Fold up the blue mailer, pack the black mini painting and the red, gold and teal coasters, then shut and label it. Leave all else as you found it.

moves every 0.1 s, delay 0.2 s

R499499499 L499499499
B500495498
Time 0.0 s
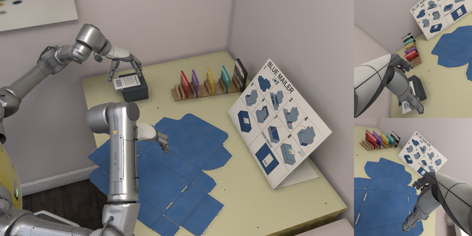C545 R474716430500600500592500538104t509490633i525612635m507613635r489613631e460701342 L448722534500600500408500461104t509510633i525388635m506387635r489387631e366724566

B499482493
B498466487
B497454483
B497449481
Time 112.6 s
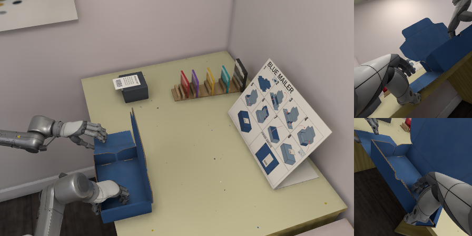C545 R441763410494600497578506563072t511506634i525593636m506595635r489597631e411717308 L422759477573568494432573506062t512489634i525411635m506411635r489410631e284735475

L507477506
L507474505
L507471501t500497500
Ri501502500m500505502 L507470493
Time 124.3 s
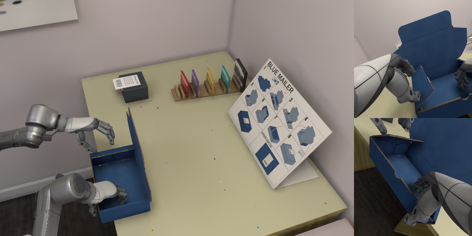C545 R440763409496600496577506563079t511504634i525599635m507598636r489599631e410718308 L433739454544588480413536466055t513483634i525412635m506412635r489411631e309741464

L502504506498515508500t500492499i500505500m500503500
L503503506499517504500t501479496i499512499m500506499
L503502506500519501500t503468492i499518497m500510498
L503501505501520500500t499506501i501500500m500501500
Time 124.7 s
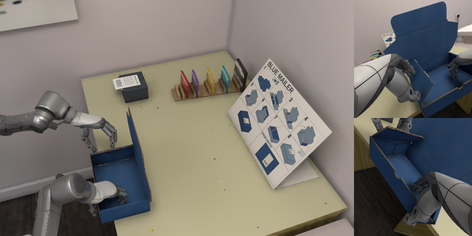C545 R440763409496600496577506563079t511504634i525599635m506598635r489599631e410718308 L433741456524592469403520486044t514476633i524416635m506415635r489415631e318735484

L503501505501520499500t498513503i501497501m500499501r500502500
Rm501513501 L503502505501520498500t497517504i501494502m500498501r500505500
L504502505501520498500t499505501i501497502m500502501
L504502503502520498500i501497501
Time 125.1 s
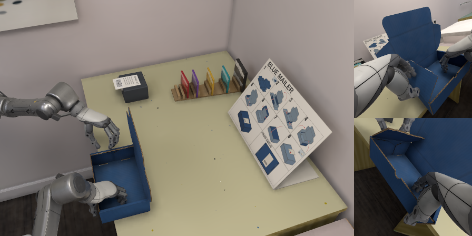C545 R440763409496600495577506563079t511504634i525599635m506599635r489599631e410718307 L434742458516593466403522515041t514477634i524422635m506418635r489417631e321725501

L505502502502519497500t500501500m500502500
L505503501502519495500
L505503501503519494500
Rm502513502 L505503501503519494500i500497500
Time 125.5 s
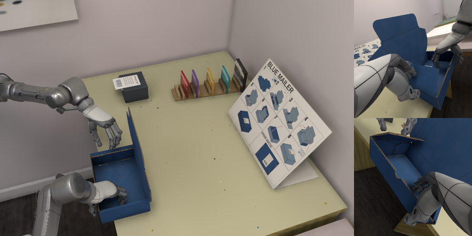C545 R440763409495600496577506563079t511504634i525599635m506599635r489599631e410718307 L436743460510593465413525541041t514478634i525421636m506420635r489420631e326715512

Ri501499501 L505503500503519494500t500499500i500499500m500501500r500501500
L505503499503519494500t500496500i500503500
L505504499503519494500t501490498i500506499m500502499
L505504499503519493500t501485497i499509498m500504499
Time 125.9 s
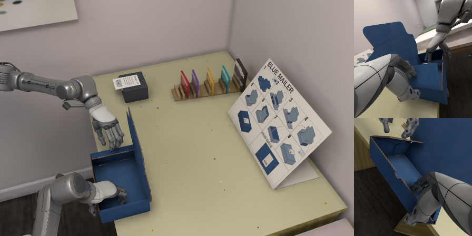C545 R440763409496600495577506563079t511504634i525599636m506599635r489599631e410718307 L437744460510594466428530562041t514478634i525420635m506421635r489420631e331710516

L505503499503519493500t500502500i500499500m500500501
Ri500499500 L505503498503519494500m500499501
L505504498502518494500t498509502m500499501r500502500
L505506496502516495500i501495502
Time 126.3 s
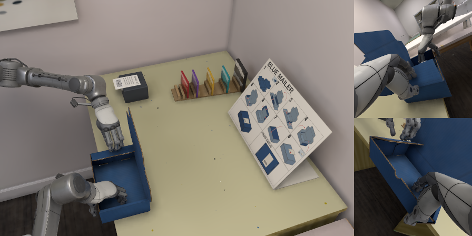C545 R440763409496600496577506563079t511504634i525599636m507599635r489599631e410718307 L440745460510594467453534582032t515473633i524426634m506423635r489421631e341705517

Ri500499500 L505508496502513496500t500499500i500498501m500501500
Ri500500499 L503511496504509498500t500496499i500501500r500502500
L502512497505505500500t501491499i499505499m500502500
L501510498506502501500t501487498i499507499m500503500
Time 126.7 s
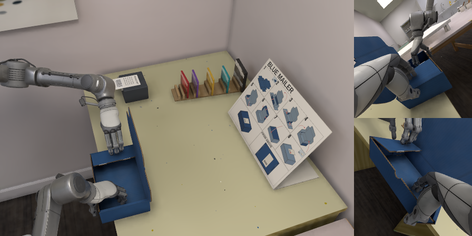C545 R440763409496600496577506563079t511504634i525598636m507599635r489599631e410718307 L441748459510594468472534590034t514475634i525423636m506425634r489423631e348705514

L501507499506500502500t501488498i500506499
L500504499t499506501i501498501m500499501
Lt499508502i501496501m500498501
Lt498509502
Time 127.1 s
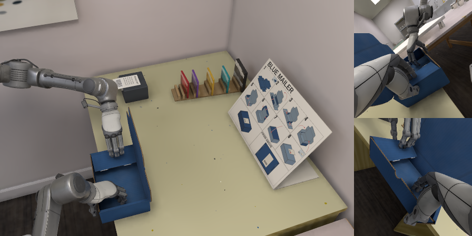C545 R440763409496600495577506563079t511504634i525598635m507599635r489599631e410718307 L442750459508596474473527592025t516468633i525428635m506426635r489424631e350704514

Lt499504500i500498500
Lt500500499
L501503499503499501500t500498499
L501506499506499502500
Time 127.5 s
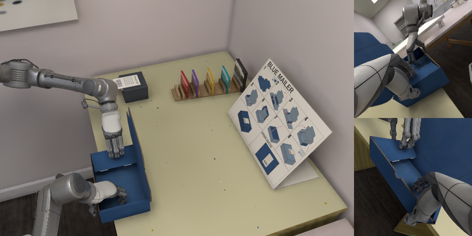C545 R440763409496600496577506563079t511504634i525598635m507599635r489599631e410718307 L442751458508596474473527593035t514476634i525424636m506424635r489424631e350704514

L501510497511500503500
L501514497514500505500
L501517497515500505500
L501518497514500504500t500499500r500502500
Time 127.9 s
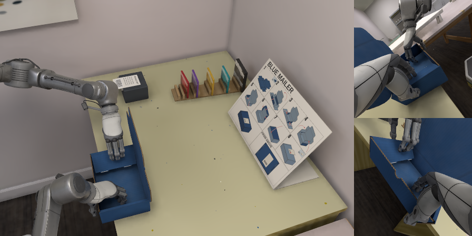C545 R440763409496600495577506563079t511504634i525598635m507599635r489599631e410718307 L442753458505599484473517595034t514474634i525424636m506423635r489424631e351703514

L500517498512500503500t500497500i500502500m500501500r500504500
Rm501513502 L500516499508500502500t500493499i500504499m500502499r500505500
L500512501505500501500t500494499
L500508502t500494499i500504499m500503499r500501500
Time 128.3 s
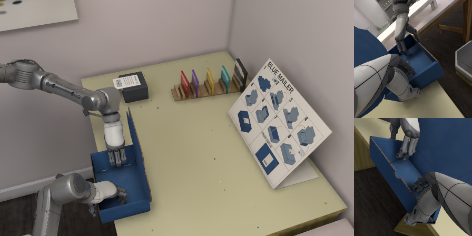C545 R440763409496600496577506563079t511504634i525598635m507599635r489599631e410718307 L442760457499600503473497596031t515472634i525426635m506424635r489428631e357702511

L499505502501501500500t500495499r500501500
L499504502500502500500t500495499i499504500m500502500r500502500
Rm501513501 L499504503500502501500t500494499i499505500m500502500
L499505503500502501500t500493498i499506499m500503499
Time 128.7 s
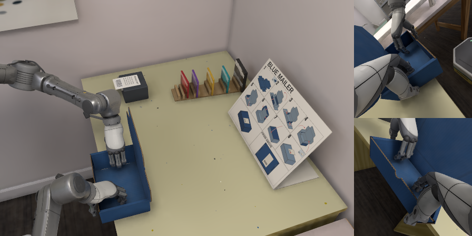C545 R439763409496600496577506563079t511504634i525598635m507599635r489599631e410718307 L442762458500600504474496597025t515469633i525427635m506426635r489429631e358702511

L499505504499502500500t500491498i499507499r500502499
Rm501512501 L498505504499502500500t500491498i499508498m500503499r500503499
L498505505497502499500t500490497i499509498m500503499
L499505505494501499500t499490497m500504499r500502500
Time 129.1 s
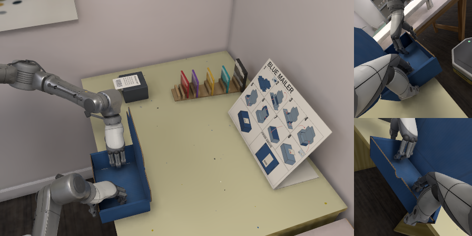C545 R439763409496600496577506563079t511504634i525598635m507600635r489599631e410718307 L442762458500600502477498597024t516467633i524427635m506427635r489430631e358702511

L498505505491500498500t499489497i500510498
L498504505490500498500t499489497i500511497m500504499r500503499
L498504504491500498500t499489497i499512497m500505499
L499504503492500499500t499489497i499513496m500506498r500504499
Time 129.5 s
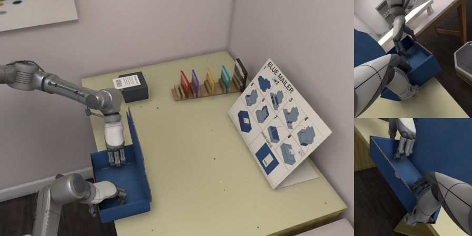C545 R440763409495600496577506563079t511504634i525598635m507599635r489599631e410718307 L442762459503600491479510597022t516465632i525427635m506427635r489430631e355704511

Lt499487497i498515496m500507498
Rm501512502 L499503502498500500500t499487496
Lt499486496i498516495m500508497r500505498
L499503501t499485495i499517495m500508497r500505498
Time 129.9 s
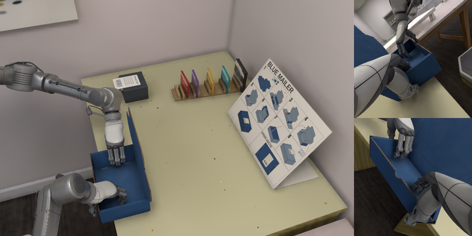C545 R440763409495600496577506563079t511504634i525598635m506599635r489599631e410718307 L441762459504599484479517596020t516464632i524428635m506428635r489430631e354705511

Lt499484495r500505499
Lt498483494i499516495m500507497r500503499
Lt498482494r500503500
Lt498481494i498515495m500506498r500503499
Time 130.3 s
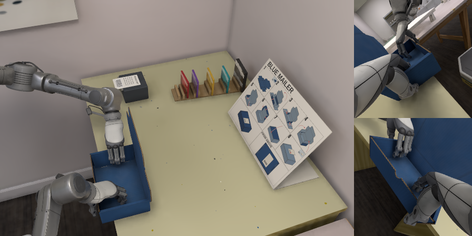C545 R440763409495600495577506563079t511504634i525598635m506599635r489599631e410718307 L441762460504599484479517596013t517462632i525432634m507432634r489433630e354705511

L499502499500499500500t498481493i498515495
L500502497502498501500t497484495i498513496r500503499
L500501495506497502500t496491497i499508498m499502499r500501500
L501501494510497503500t495496499i499504499m499499500r500499501
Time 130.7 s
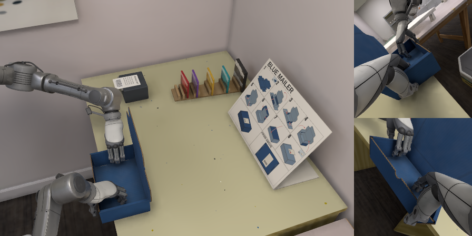C545 R440763409496600495577506563079t511504634i525598635m506599635r489599631e410718307 L441762460504599485478516596009t517460632i525435634m507435633r489435630e354704511

L501501494512497503500t497486495i499509497m500502499r500501500
Rm501512503 L501501494511497503500t498475489i498514494m500504498r500502500
L501501495508498502500t499473488m500505498
L500501496504499501500t499471488i498514495m500505499r500502500
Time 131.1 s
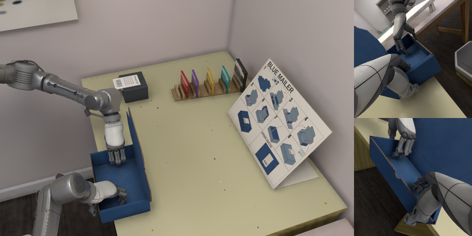C545 R440763409495600495577506563079t511504634i525598635m506599635r489599631e410718307 L441762459500600499475502597010t517462632i524437634m506435633r489436630e356703511

Rm502513502 L500502497502501500500t499472488r500502500
L500502498500502500500t499471487m500504499
L500502497499502500500t498472487i499513495m500504499r500502500
L500502497499502500500t498472488r500502499
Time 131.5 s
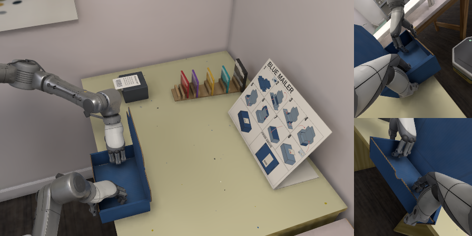C545 R440763409496600495577506563078t511504634i525598635m506598636r489599631e410718307 L441762460499600505475495597004t517460632i524440633m507439632r489438630e357702511

Rm502513501 L499503498498502500500t498473488i498513495
L499503499496502499500t498472488r500502499
Rm502513501 L499503499493502498500t497473488r500501500
Rm502513501 L499503500489501498500t497473488m499504498
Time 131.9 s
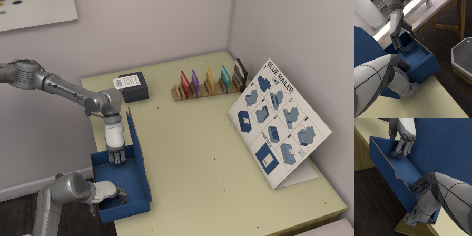C545 R440763409496600496577506563079t511504634i525598635m506599636r489599631e410718307 L441762460500600501478499597004t517459632i524439634m507439633r489440630e357702511

Rm502513501 L499503500487500498500t497473488m499505498
L499503500486500497500t497474488i498514494r500502499
L499502499489500497500t496474489r500503499
L500502498493500498500t496475489m500506497
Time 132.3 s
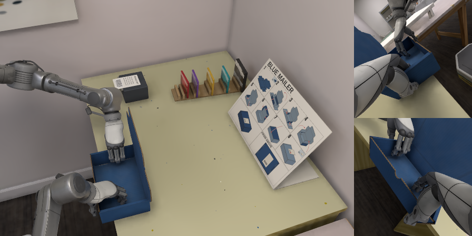C545 R440763409496600495577506563079t511504634i525598635m506599635r489599631e410718307 L441762460504599485479515597004t517458632i524438634m506439633r489439630e354704511

L500502497496500500500t495475489
Lt495475489
Lt495476489
Lt494476489
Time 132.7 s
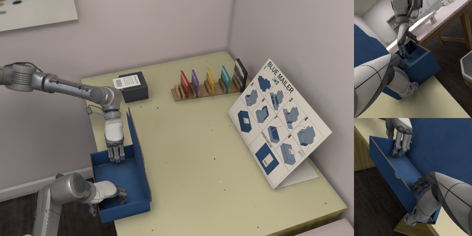C545 R440763409496600495577506563079t511504634i525598635m507599635r489599631e410718307 L441762460505598479480522595003t517458632i524438634m506438633r489439630e353705511

Lt494476489
R499509499 Lt494476489r500504498
R499505500 Lt494476490
R498498500e508494504 Lt493476490
R497488500m502513501e510492504 Lt493476490
R495475499e511491503 Lt493476490m500507496
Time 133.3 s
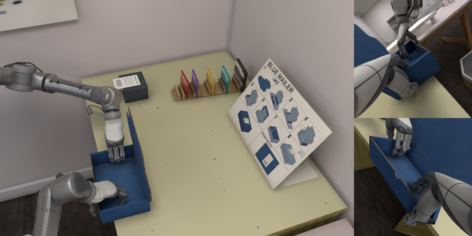C545 R439763409495600495577507563080t511504634i525598635m507601636r489599631e411718308 L441762460505598479480522595003t517458632i524438634m506439633r489439630e353705511

R492463499m499493500e513489503 Lt492478490i498516493
R490459501501501500500t500502500i500495501m498499499r500496500e512491506 Lt492478490
R489462506502504499500t501506500i500491501m498496499r500493500e509495512 Lt492478490
R488471515504507497500t501509500i500488500m499495499r500490500 Lt492478490i499517493m499508496
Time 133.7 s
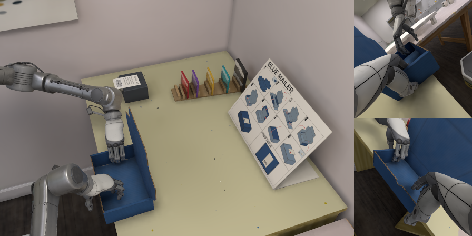C545 R437752409493600494577509563083t511504634i525598635m508608637r489599631e414715308 L442762460505598478480522595003t517457632i524437635m507438633r489439630e353705511

R486482525506510495500t502511500i500489500m500490500r500489500 Lt492478490
R484492531508512493500t502509500i500497500m500489500r500495500 Lt492478490
R483498535509514493500t500503500i500497500m500489500r500495500 Lt492478490i498516493
R482500536509515492500t500502500m500489500 Lt492478490
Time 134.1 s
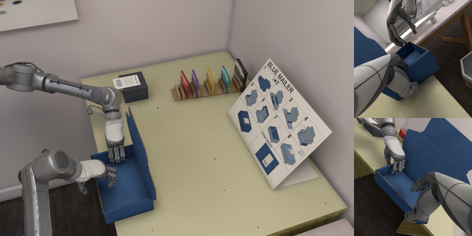C545 R432741419499600503585499552061t513515634i525585636m507599636r489586631e414718319 L442762460505598478480522595003t517457631i525437635m506438633r489440630e353705511

R482500536509514492500t500502500m500489500e480517540 Lt492478490
R482501537509513492500t500503500i500498500m500500499e481513539 Lt492478490
R483505539508511494500t501515498i499491499m500498499e482510540 Lt492478490
R484508538506508496500t500501500i500501500m500497500e484507538 Lt492478490m500508495
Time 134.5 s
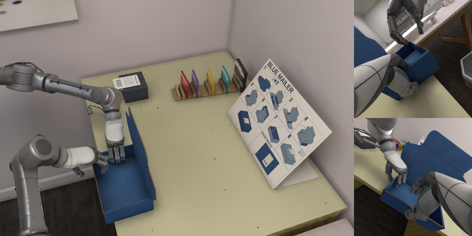C545 R426741435512598515593483533052t513517634i525584635m506587636r489584631e405726336 L442763460505598478479522595003t517457631i525437635m506438633r489440630e353705511

R487509534503504497500t500506499i500497500m500495500e488503532 Lt492478490
R490508525t499493501i501505501m500496501e492500523 Lt492478490
R494505514501500500500i500502500m500498500 Lt492478491
R498502505i500503500 Lt492478491
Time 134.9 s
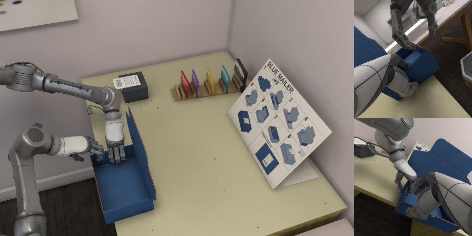C545 R421744449518597519594478524044t514523634i525581635m506585635r489584631e400728348 L442763460505597478479522595003t518457631i525437635m506438633r489440630e353705511

Lt492478491
Lt492478490
Lt492478490
Lt492478490m500509495
Lt492478490r500504498
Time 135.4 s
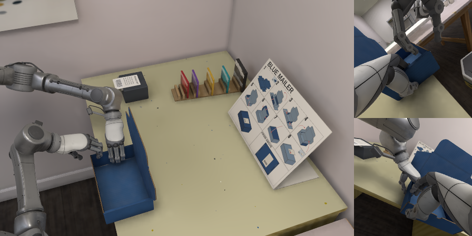C545 R420745451518597519594478524049t513518634i525583635m506584635r489584631e399728351 L442763460505598478479522595003t518457631i525437635m507438633r489440630e353705511

Lt492478490
R499499498 Lt492478491
Lt492478491
Lt492478490
R500500498 Lt492478490
Lt492478490
Lt492478490
R500501498500499500500 Lt492478490
R501503496500498500500 Lt492478491
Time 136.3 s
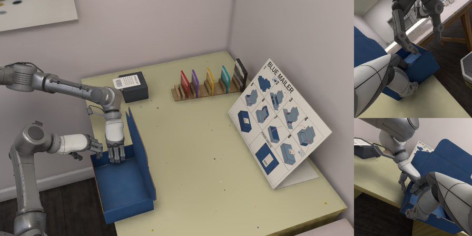C545 R420745451518597519594478524049t513518634i525583635m506584635r489584631e399728351 L442763460505598478479522595003t517457631i525437635m507438633r489440630e353705511

R501506495500497500500 Lt492478491
R501509495500497500500 Lt492478491
R500510496500497500500 Lt492478490
R500511497 Lt493478490
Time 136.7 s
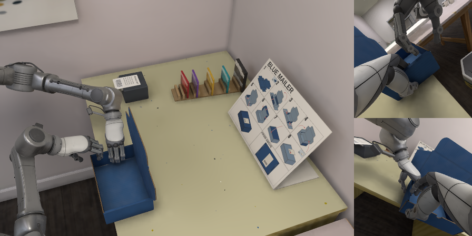C545 R421747450517597520594478527049t513518634i525583635m506584635r489584631e399728348 L442763460505598478479522595003t517457632i525437635m507438633r489440630e353705511

R500513498 Lt493478490
R500515499 Lt496484494i498512496m499507497r500503499
R501516499 Lt498494498i499504499m500502499r500501500
R501517499498500502500 L499502498499500500500t500501500i500499500m500499500r500499500
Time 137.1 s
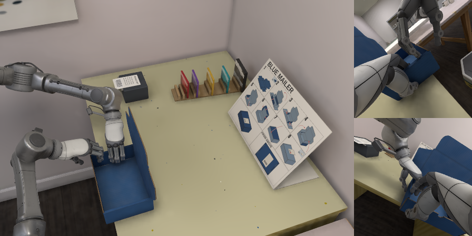C545 R420749449518596522593476529050t513518634i525585635m506584635r489584631e399729346 L442763460505598479479522595003t517457631i525437635m507438633r489440630e353705511

Ri499498501e502500499
Ri500497502 L499501498t500501500i500499499m500499499r500499499
R502514499 Lt500501500r500499500
R502513499i500496502 Lt500502500i500497500m500497500r500497500
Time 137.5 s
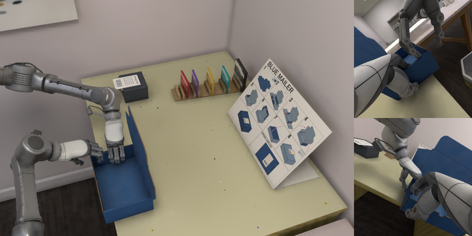C545 R420750449520595523592473529050t513518634i525586634m506584635r489584631e399729345 L441763460505597478479523595007t517459631i525435635m507437633r489439630e353705511

R502508499 Lt500503500i500497500r500496500
R502502499i499496501 Lr500497500
R502493499i499496500
R502483496497500504500t500502500i499495500m500498500r500498500 Lt499503501i500498501m500498501r500496501
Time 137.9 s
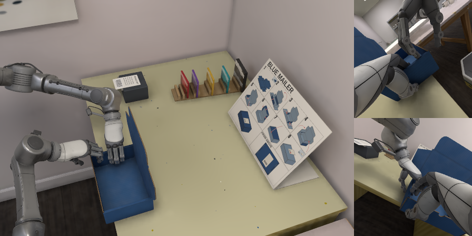C545 R420749449520595523592474529050t513518634i525584636m506584635r489584631e400729345 L441763460505597478479523595012t517462632i525433635m507434633r489435630e353706510

R505478486496498504500t501505500i500494499m500495500r500495500e512492497 Lt499504502m500497502r500495501
R510482474494497505500t501509500i500492499m500492500r500492500e517490486 Lt499505502i500498501m500496502
R517490462492495506500t502511500i500493499m500490500r500490500e519490473 Lr500497501
R522496455490494507500t501504500i500494500m500495500r500495500e519489465 Lt500502501
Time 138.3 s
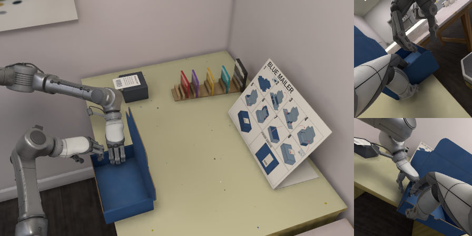C545 R422743446515597518593480532042t514521634i525578636m506580635r489581631e404726343 L441763460505597477479523595018t516466633i525431635m507432634r489431630e353706511

R524500451489494507500t501504500m500495500r500495500e519488460 Lt500502501
R522502453490494506500t500504499i500498500m500499500e516487460
R517505460493496505500t501514496i499493498m500496499e510490464
R512506469496498503500t500501500i501500500m500499500
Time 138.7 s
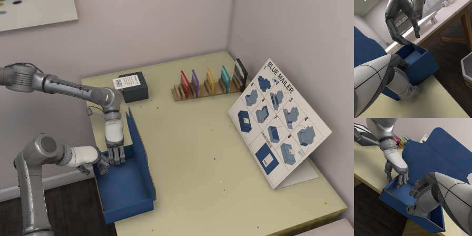C545 R431742427504600505591494541027t515528634i525571636m506572635r489573631e411722327 L441763460505597478479523595022t515468634i525430636m507430635r489429631e353706511

R506504482t500504499i500497499m500498499 Lt500502500
Rt499494502i501504501m500500501
R500500499
hold
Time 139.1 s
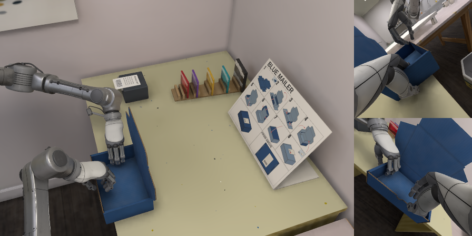C545 R435744416500600501590500544019t516534633i525568635m506570635r489572631e411720319 L441763460505597478479523595022t515469634i525430636m507430635r489429631e353706511

R499501500
R499505500
R499511499 Lt500503500
R500518499
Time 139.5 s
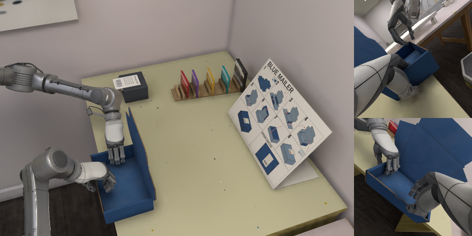C545 R435745416500600500590500544023t515531634i525571635m506570636r489571631e411720319 L441763460505597478479523595022t515468634i525430636m507430635r489429631e353706511

R499523499t500502500i500498500m500497499r500498500 Lt500500501i500502500m500501501r500502500
R499521499t501505500i500495500m500494499r500495500 L500499499501500500500t500497501i500506500m500504501r500505500
R499514499m500494500 L500499499502499500500m500505500
R499507500t501505500i500495500m500495500r500495500 L500500498502499500500t501495500i500506500m500506500r500505500
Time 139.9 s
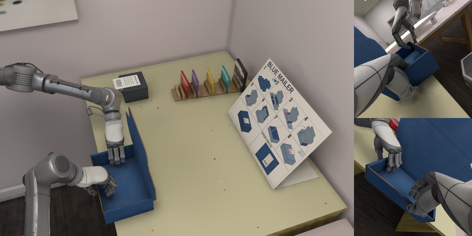C545 R435753416500600500590500544022t515532634i525570635m506569635r489571631e408722318 L441763460505597478479523595022t515469634i525431636m507430636r489430631e353706511

Rt501504500i500495500m500495500r500495500 L499500498503499501500t501494500i500506500m500506500r500505500
R500500499t501504500i500495500m500495500r500495500 L499499498504498501500t501494500i500506500m500506500r500505500
Rt500502500i500495500m500495500r500495500 L500499498504498501500t501495500i499501500m500506500r500505500
Rt500499500i500495500m500495500r500495500 L500499497504498501500t500500499m500506499r500505500
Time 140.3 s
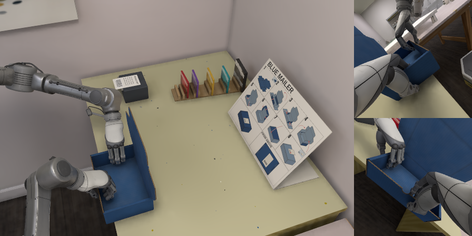C545 R435756416500600500590500544009t516537634i525564636m506562635r489564631e407723317 L441763459504598482478519596010t516464635i526438636m507437636r489436631e353705511

Ri500495500m500495500r500495500 L500499497504499501500t501494498i499505498m500501499r500506500
Rt500501500i500496500m500499500r500495500 L501499498504499500500t501487496i499509497m499502498r500506500
R501499499t501506499i499498499m500500499 L502499498503499500500t502480494i499511497m499503498
R503499499t501513496i498495497m500498498 L504499498t502480493m499504498r500503498
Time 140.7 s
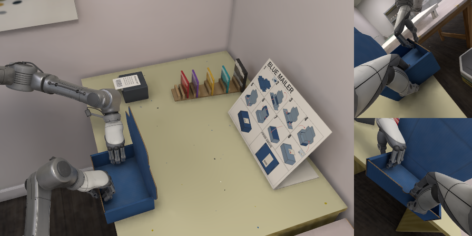C545 R435756416500600500590500544004t516537634i525558636m506556635r489558631e407723317 L442763459503599487475513596007t516464635i525440636m507441636r489443632e354705511

R505499498t502518494i498492496m500496498r500496500e506496500 L505499497t502480493i498510496r500505498
R505499498500501500500t501516494i498491496e506496500 L506499497500501500500t502481493
R505499498t501515495 L506499497t502481493r500504498
R503499499t501515495m500496498r500496498 L504498498t502481494
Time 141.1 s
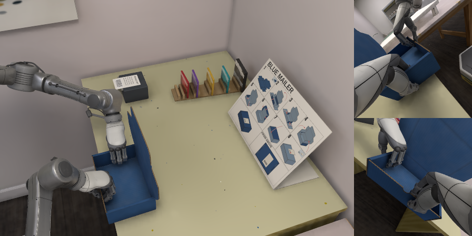C545 R437756415500600500590499544000t517541634i524557635m506556634r489555631e408722317 L443763459503599489474511596005t516462635i525441636m506442635r489443632e355704510

Rt501515495 Lt502481494r500504498
Rt501515495 L500499499t502481494r500503499
Rt501515495i499492497 L499499499t502481494
Rt500515495r500498499 Lt502481494m500502499
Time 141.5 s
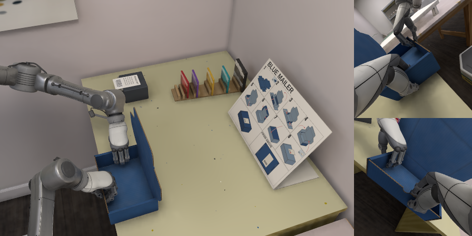C545 R438756415500600500590500543000t517541634i524556635m507555634r489553631e409722317 L445763458503599489475511596005t516463635i525441635m506442635r489444632e357704509

Rt500515494 Lt502481494r500504498
Rt500515494 Lt502481494
Rt500515494 Lt501481494 B504501499
Rt500515495 Lt501481494 B511502497
Rt500515495r500497499 Lt501481493 B519503494
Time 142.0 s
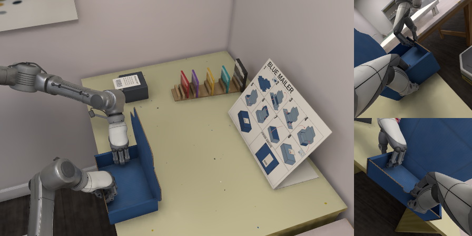C545 R438756415500600500590500543000t517541634i524556635m507555634r488553631e409722316 L445763458503599489475511596005t516462635i525441635m506442635r489444632e357704509

Rt500515495 Lt501481493 B527503492
Rt500515494i499493497 Lt501481493 B535504490
Rt500515494 Lt501481493 B541505488
Rt500515494 Lt501481493 B546506486
